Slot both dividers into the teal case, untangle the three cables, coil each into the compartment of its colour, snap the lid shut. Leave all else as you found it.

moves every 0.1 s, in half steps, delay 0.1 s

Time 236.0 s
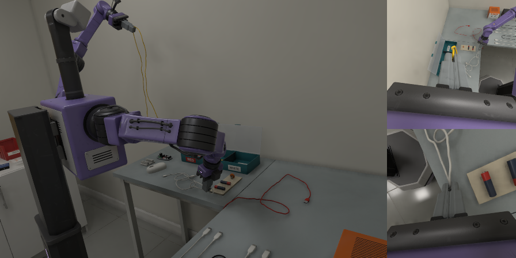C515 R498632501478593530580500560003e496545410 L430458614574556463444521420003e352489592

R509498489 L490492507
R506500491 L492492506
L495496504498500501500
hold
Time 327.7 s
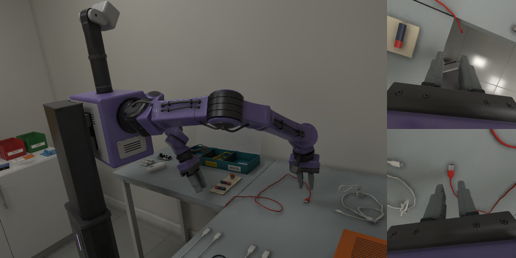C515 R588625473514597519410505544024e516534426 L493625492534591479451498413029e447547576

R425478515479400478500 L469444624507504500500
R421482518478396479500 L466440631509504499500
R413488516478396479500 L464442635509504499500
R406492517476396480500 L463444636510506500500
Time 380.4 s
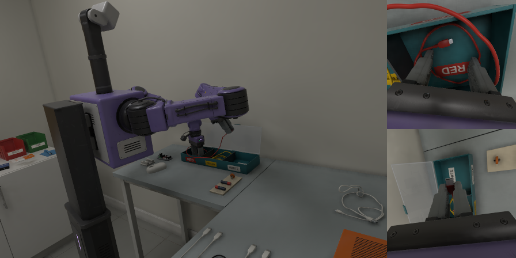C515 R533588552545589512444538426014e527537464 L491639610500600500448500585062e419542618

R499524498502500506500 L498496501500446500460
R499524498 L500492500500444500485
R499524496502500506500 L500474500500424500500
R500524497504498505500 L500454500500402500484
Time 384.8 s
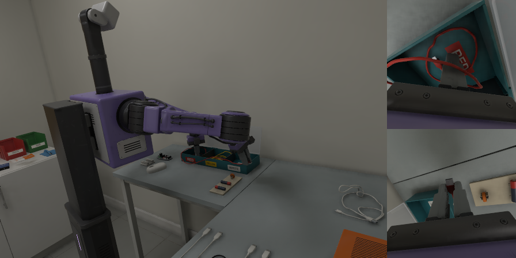C515 R547621532528595513429530436014e523552443 L491639613500600500598500520000e415548620

hold
R500500500 L498500494500504500528
L495500489500514500540
L491500481500548500540
R498500501 L490500475500588500525
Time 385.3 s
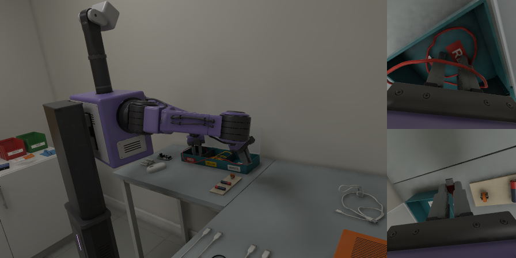C515 R547621532528595513429530436014e523552443 L490639613500600500598500518039e415548620

R488500511500498503500 L488498474500620500500
R475500523501498504500 L491498474500640500504
R466502532502496506500 L497498482500648500500
R461502535502496506500 L501500492500650500503
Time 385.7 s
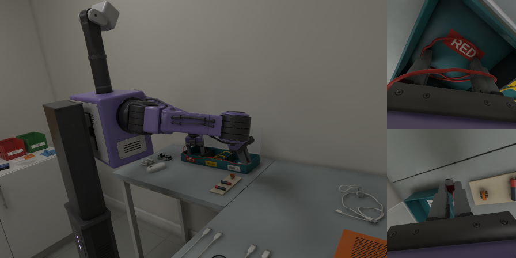C515 R546621533527595513429529435014e524552444 L489639609500600500594500465067e415546620

R460502537503496508500 L507500500500652500500
R458502538503496508500 L511500505500652500500
R458502538505496506500 L511500509500654500500
R458502538505496506500 L511500512500654500500
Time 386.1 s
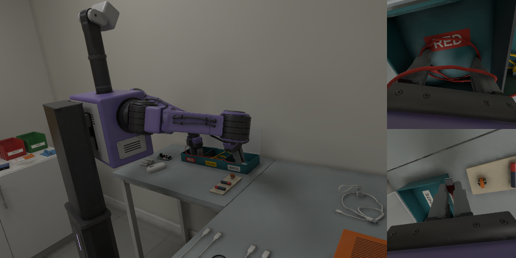C515 R540622539524596515430527434014e525553448 L489639608500600500540500408070e417545620

R458502538505496506500 L507500510500654500500
R457502536503496508500 L506500508500654500503
R457502536503496508500 L504498505500652500500
R460502537503496508500 L502498503500652500500
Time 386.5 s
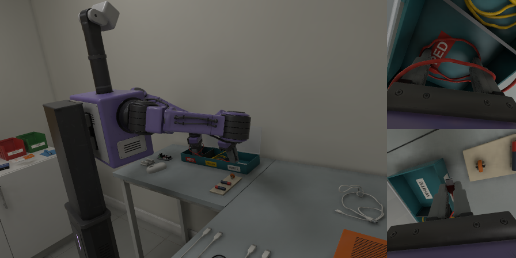C515 R534622545520596517430526433014e525554453 L491639609500600500460500408070e418544619

R460502537503496508500 L502500503500652500500
R460502537503496508500 L501500502500654500500
R458502538503496508500e499514533 L501500502500654500500
R458502538e498516531 L501500502500654500500
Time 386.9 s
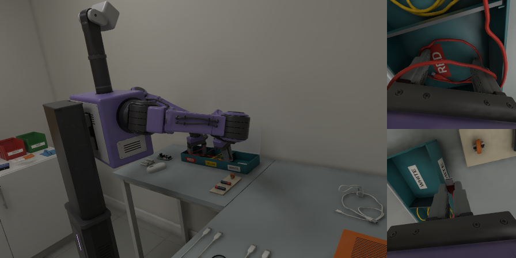C515 R527623551515597519431525432014e526556458 L491639610500600500406500466073e419543618

R458502538505496506500 L501500502501654502500
R461500535505496506500 L501500502501654502500
R472500526 L500500500501654502500
L500500500500646500500
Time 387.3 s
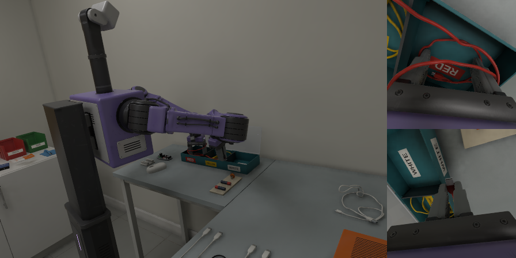C515 R521623557512597521431523431014e525558462 L492639610500600500411500546073e419542618

R492500506 L500500500498608501500
hold
hold
hold
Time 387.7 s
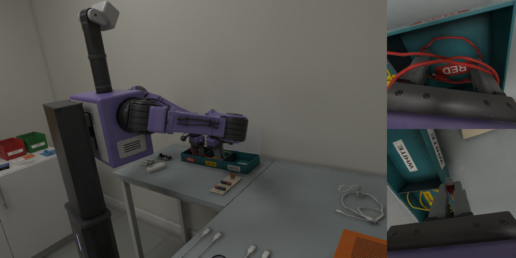C515 R519623558510597522431523431014e525559464 L492639610500600500457500590073e420542617

hold
hold
R494502509499496498500 L497498500502492499490
R490504517499494498500 L496498501502484499490
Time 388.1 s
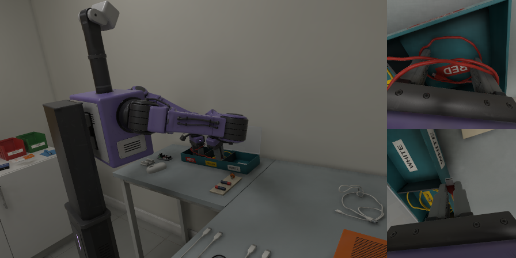C515 R519623558510597522431523431014e525559464 L492639610500600500460500592073e420542617

R486504525498490497500 L496498501502478499490
R482506530498488497500 L498498501500476500460
R482506530498488497500 L498498501500478500466
R482506530499488498500 L500500500500478500483
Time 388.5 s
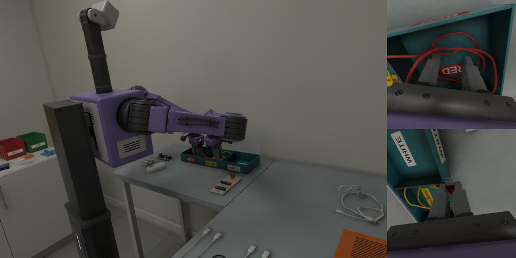C515 R517624562511597522434523428014e525559468 L491639610500600501452500587025e419541618

L500500500500482500500
L500500500500484500497
R496500505502498499500
L500500500500494500507
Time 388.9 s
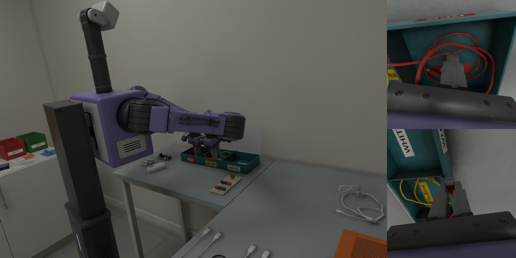C515 R515624565510597521438523425014e525559472 L491639610500600500443500582000e419541618

hold
L500500500500500500495
hold
hold
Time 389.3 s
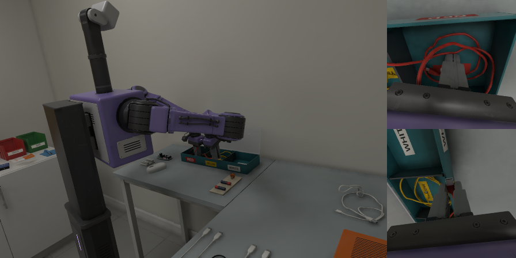C515 R515624565511597522439524425014e524559472 L491639610500600500441500580000e419542618

hold
L500474500
L500450500
L500420500
L499404498
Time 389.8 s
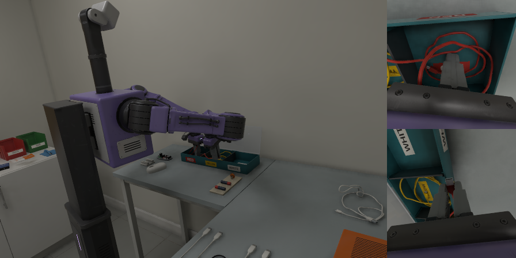C515 R515625566511597522439524425014e524559472 L491636610500600501441500581000e419540618

L494398499500498500500
L490406500499494498500
L486422501501484494500
L480440502502472489500
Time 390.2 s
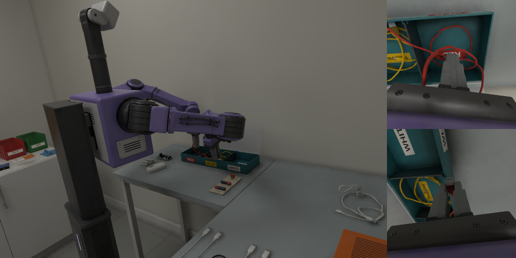C515 R515624565511597522439524425014e524559472 L491622610501600501440500580000e415531620

L474452504504464485500
L468458504504458482500
L465460506504456482500
L464462504504456482500
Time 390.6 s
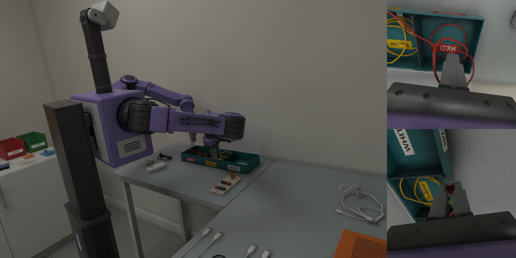C515 R515624565511597522439524425014e524559472 L487613611507600503428503569000e407525623

L464464504504456482500
L466466505504458482500
L475476503503470488500
hold
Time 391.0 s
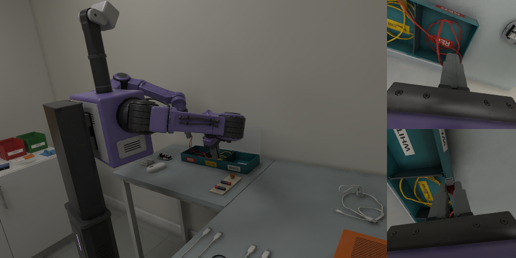C515 R515624565511597522439524425014e524559472 L482607612516598508414510551000e397521626

hold
hold
hold
hold
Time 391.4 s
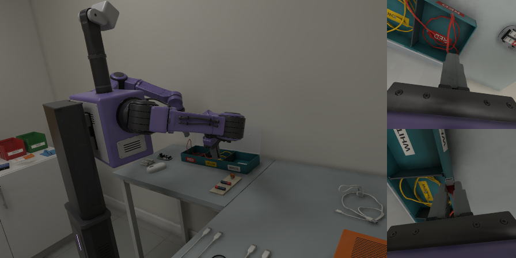C515 R515624565511597522439524425014e524559472 L480606612518598510411512544000e394521626

L489520513502502503500
L482544523506506505500
L478570528509508509500
L483584525510512507500
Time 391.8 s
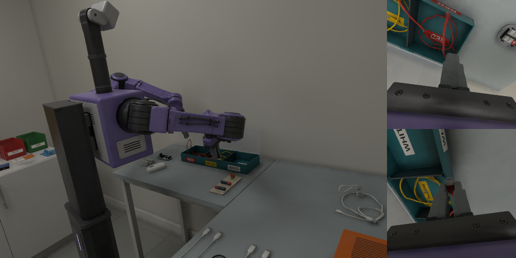C515 R515624565511597522439524425014e524559472 L478609614517598512412510546000e395521627

L499582508507512507500
L516574491505510506500
L534556473504508505500
L547542463501508504500
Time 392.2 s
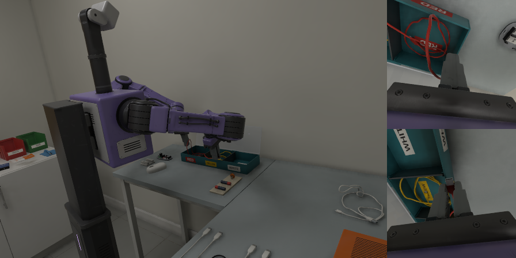C515 R515624566511597522439524425014e524559472 L478622615513598514414504551000e399526626

L551534458500508503500
L550532456500506503500
L545532457500506503500
L542534459500506503500
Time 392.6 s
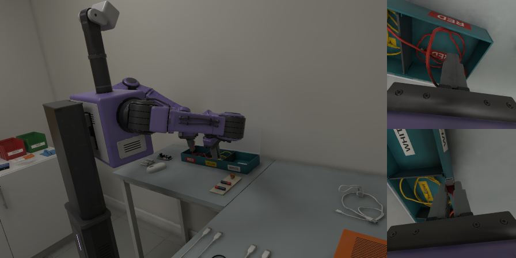C515 R515624565511597522439524425014e524559472 L486627609512598514416502554000e409530623

L539534462498506501500
L536534464498506501500
L534534468
L530532473500504500500
